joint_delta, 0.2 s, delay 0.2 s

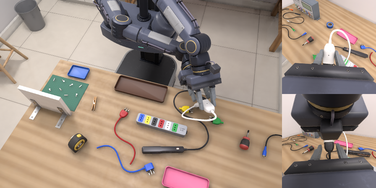R joints -43 96 63 43 20 -49 85, 520 466 151, 82 57 -11, 58 -81 8, 48. L joints -35 45 -91 90 55 32 150, 559 495 175, 56 43 -71, 62 -79 0, 37. Torso joints 398. Camera 990 441 891, -46 -23 -86, -38 93 -5

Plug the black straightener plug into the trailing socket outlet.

R503498500510501495501511 L500499501500501499499491
